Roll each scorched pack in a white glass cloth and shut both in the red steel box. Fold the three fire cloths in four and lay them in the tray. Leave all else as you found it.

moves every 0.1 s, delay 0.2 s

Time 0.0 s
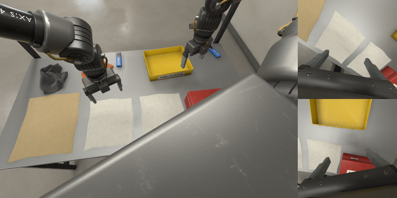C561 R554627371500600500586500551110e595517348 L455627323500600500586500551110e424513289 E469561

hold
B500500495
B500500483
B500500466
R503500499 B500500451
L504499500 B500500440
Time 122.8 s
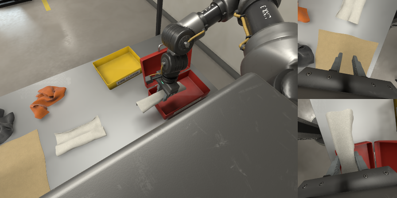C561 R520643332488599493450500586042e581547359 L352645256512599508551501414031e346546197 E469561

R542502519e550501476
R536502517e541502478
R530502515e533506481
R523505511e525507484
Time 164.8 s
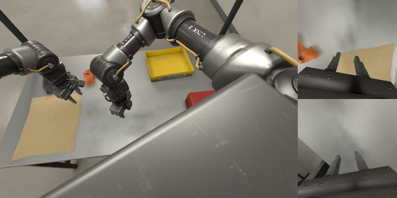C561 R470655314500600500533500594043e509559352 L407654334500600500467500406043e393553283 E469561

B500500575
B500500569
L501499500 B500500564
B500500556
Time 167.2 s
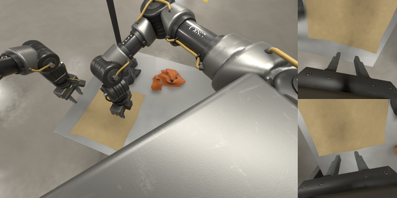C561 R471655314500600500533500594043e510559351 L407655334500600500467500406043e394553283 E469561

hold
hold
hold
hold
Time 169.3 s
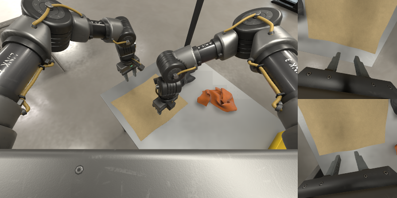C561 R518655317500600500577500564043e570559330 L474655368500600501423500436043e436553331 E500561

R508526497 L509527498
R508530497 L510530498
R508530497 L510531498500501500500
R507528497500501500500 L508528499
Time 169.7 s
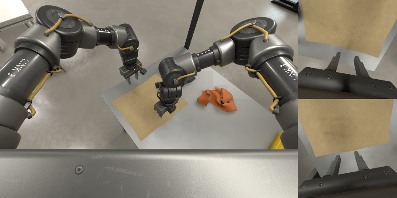C561 R520665316500600500577500564043e572567328 L477664367500600500423500436043e441561330 E500561

R505526497 L506526499
R503523498e501515496 L505523500
R502520498e500511497 L503521500
R501518499 L501519499e508520494
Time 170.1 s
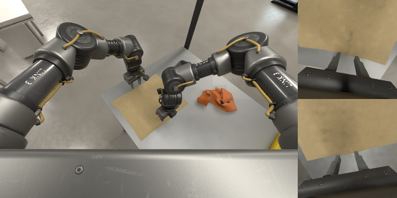C561 R522674315500600500578500563043e573573327 L480674367500600500422500437043e446568328 E500561

R500517500 L500517500
R499514500 L500515499
R499511500 L500511500
R500508500 L500508500
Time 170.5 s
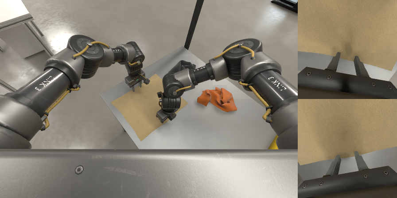C561 R523681315500600500578500563043e573578325 L481681367500600500422500437043e450575326 E500561

R500506500 L500506500
R500504499 L500504500
R500502500 L500502500
R500501500500500500497 L500501500
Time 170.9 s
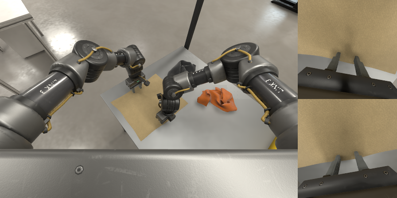C561 R523684315500600500578500563043e572581324 L480684367500600500422500437043e452579324 E500561

L500500500500500500497
hold
R500501500500500500496
hold
R500501500500500500503
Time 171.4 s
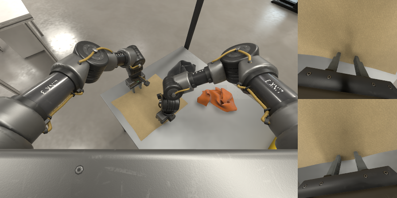C561 R523685315500600500578500563039e573581324 L480684367500600500422500437040e452579324 E500561

hold
hold
L500501500500500500503
hold
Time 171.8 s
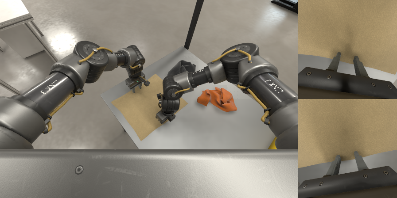C561 R523684315500600500578500563042e573581324 L480684367500600500422500437040e452579324 E500561

R500501500500500500495 L500500500500500500497
hold
hold
hold
R501501500500500500495 L500500500500500500495
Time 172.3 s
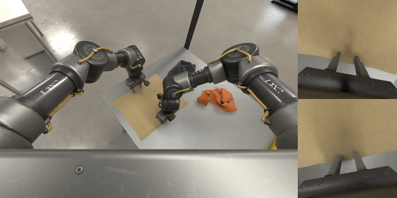C561 R523684315500600500578500563037e573581324 L480684367500600500422500437037e452579324 E500561

hold
hold
hold
R500501500500500500496 L500501500500500500496
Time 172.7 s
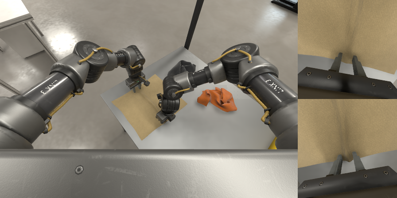C561 R523684315500600500578500563032e573581324 L480684367500600500422500437032e452579324 E500561

hold
R500501499500500500497 L500501500500500500497
hold
R501501500500500500497 L500501500500500500497
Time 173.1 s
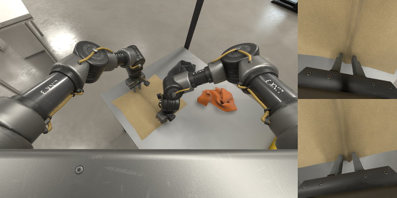C561 R523684315500600500578500563025e573581324 L480684367500600500422500437025e452579324 E500561

R501501500
R501501500500500500496 L500500500500500500496
hold
hold
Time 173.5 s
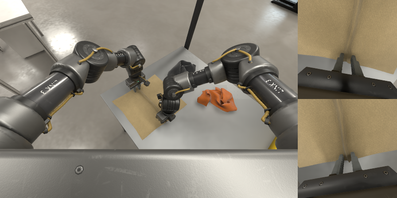C561 R523684315500600500578500563018e573581324 L481684367500600500422500437019e452579324 E500561

hold
hold
hold
hold
L500501500
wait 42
R500501500500501500495 L500501500500500500495
hold
hold
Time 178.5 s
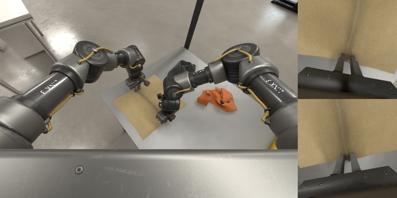C561 R523684315499600500578500563018e573581324 L481684367500600500422500437019e452579324 E500561

hold
R501501500500500499493 L499501500500500500493
R501501500500500499493 L499501500500500500493
R500501500500500500495 L500501500500500500495
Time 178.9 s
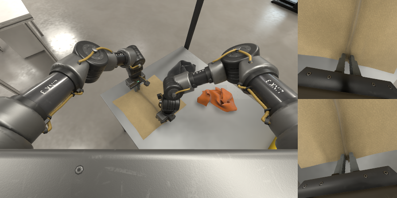C561 R523685315500600500578500563004e573581324 L481684367500600500422500437004e452579324 E500561

hold
hold
hold
hold
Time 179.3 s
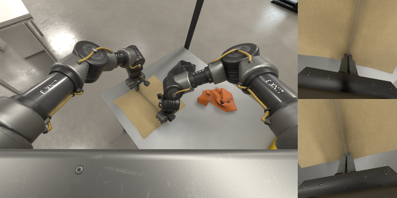C561 R523685315500600500578500563002e573581324 L480685367500600501422500437003e452579324 E500561

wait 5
R500500500 L500499500
R500498500 L500497500
R500494500 L500493501
R500489500 L500489501
R500486500 L500486500
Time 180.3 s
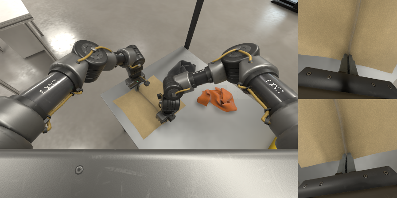C561 R523684315500600500578500563002e573581324 L481684366500600500422500437003e451579324 E500561

R500485499 L499485499
R501483500 L500483499
R500481500 L500481500
R500480500e499483505 L500480500
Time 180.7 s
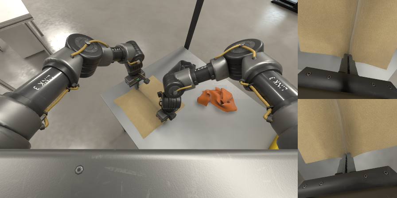C561 R523678315499600500578500563002e574577325 L481678367500600501422500437003e448573327 E500561

R500478500 L500478500
R500477499 L500477499
R500475500 L499475499
R500474500 L500473500
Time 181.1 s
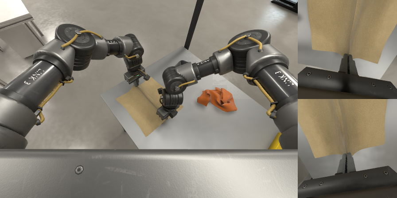C561 R523669315499600500578500563002e574570327 L481669367500600501422500437003e444567329 E500561

R500472500 L500472500
R500471499 L500471500
R501469499 L500469499
R500467500e500473503 L500467499
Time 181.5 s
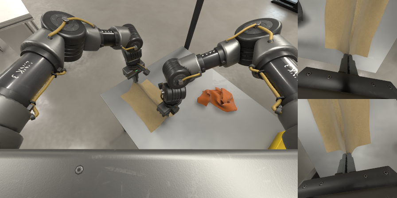C561 R523659315500600500578500563002e575563329 L481658367500600501422500437003e440559330 E500561

R500466500e500469503 L500466500
R499466500 L500466500
R500467499 L500467499
R500474500e497468500 L500473500
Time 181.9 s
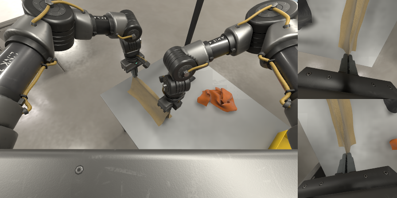C561 R523645315500600501578500563002e576551330 L481645366500600501422500437003e437550331 E500561

R500482500e497471500 L500482500
R500491500 L500492500
L499497500
hold
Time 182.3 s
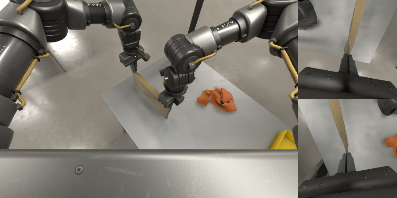C561 R523637315500600500578500563002e575541330 L481637367500600501422500437003e436545331 E500561

L500500500
hold
hold
hold
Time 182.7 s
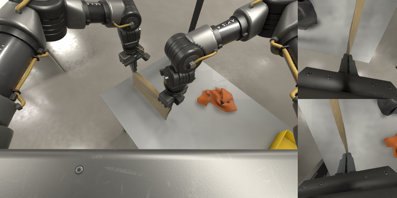C561 R523637315500600500578500563002e575541330 L480637366500600500422500437003e436545331 E500561

hold
B498500500
B490500500
B476500500
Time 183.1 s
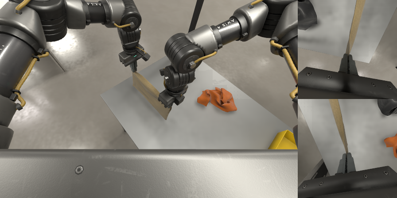C561 R523637315500600500578500563002e575541329 L480637366500600500422500437003e436545331 E500561

B462500500
B451500500
B444500501
B440500501
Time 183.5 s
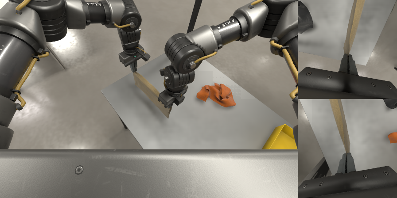C561 R523638313500600499578501562002e575541329 L480638365500600500422500437003e436545330 E500561

B442500500
B449500500
B460500500
B472500500
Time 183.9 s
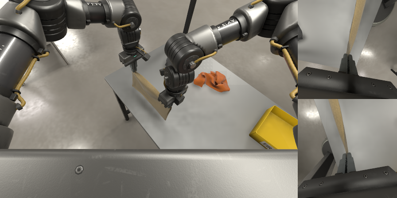C561 R523637316500600501578500563002e575542332 L481637367500600501422501437003e436545333 E500561

B486500500
B497500496
B501500488
B501500477
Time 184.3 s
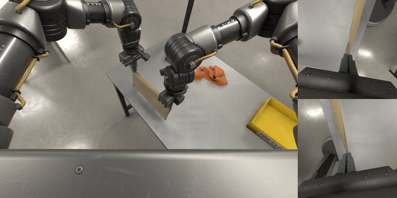C561 R523637315500600501578500563002e575542331 L481637367500600501422501437003e436545333 E500561

L502500501 B500500466
R503499497 L503498498 B500500456
B500500448
B500500441
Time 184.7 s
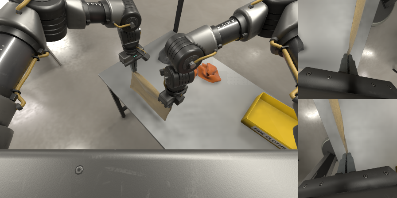C561 R523638314500600500578500563002e573541330 L481638366500600500422500437003e435545329 E500561

B500500434
L500501501 B500500428
R501500500 B500500425
B500500421
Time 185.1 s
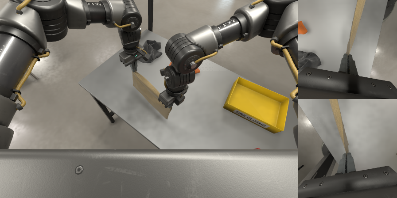C561 R523637314500600500578500563002e575541329 L481637366500600500422500437003e437545331 E500561

B500500420
L501499499500501500500 B500500420
B500500421
L499500500 B500500424
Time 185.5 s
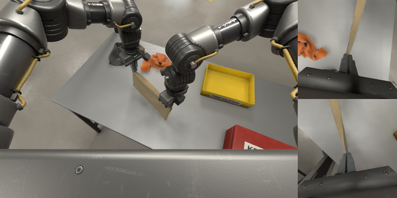C561 R523637315500600500578500563002e575541330 L481637366500600500422500437003e437545331 E500561

B500500429
B500500434
B500500440
B500500448
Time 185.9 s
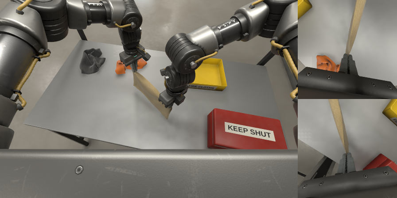C561 R523638315500600500578500563002e575541330 L481637366500600500422500437003e437545331 E500561

B500500457
L498500500 B500500467
R498500500 B500500477
B500500487
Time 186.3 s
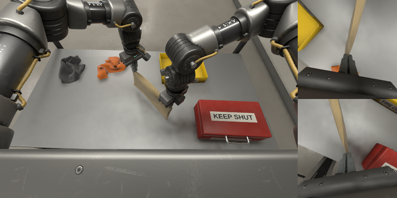C561 R523637315500600500578500563002e575541330 L481637366500600500422500437003e436545331 E500561

L498499499
hold
hold
L500500500
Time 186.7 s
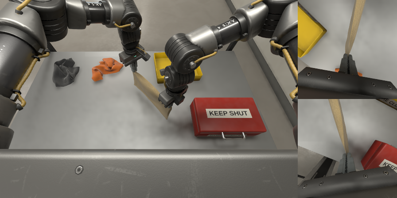C561 R523638315500600500578500563002e575542330 L481637366500600500422500437003e436545331 E500561

hold
hold
hold
hold
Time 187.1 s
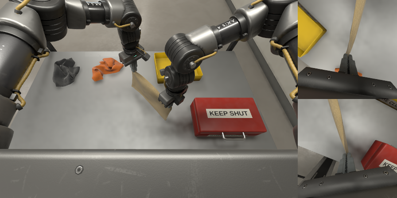C561 R523638315500600500578500563002e575542330 L481637366500600500422500437003e436545331 E500561

hold
hold
hold
hold
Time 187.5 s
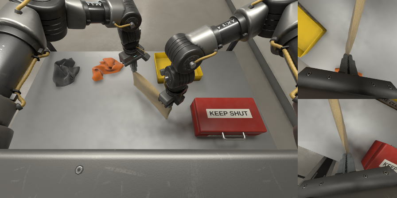C561 R523638315500600500578500563002e575542330 L481637366500600500422500437003e436545331 E500561

hold
hold
hold
hold
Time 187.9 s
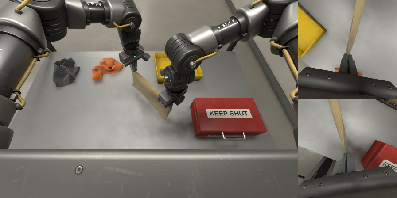C561 R523638315500600500578500563002e575542330 L481637366500600500422500437003e436545331 E500561

hold
hold
hold
hold
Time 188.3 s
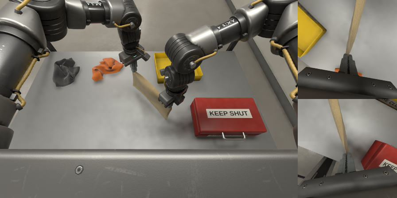C561 R523638315500600500578500563002e575542330 L481637366500600500422500437003e436545331 E500561

hold
hold
hold
hold
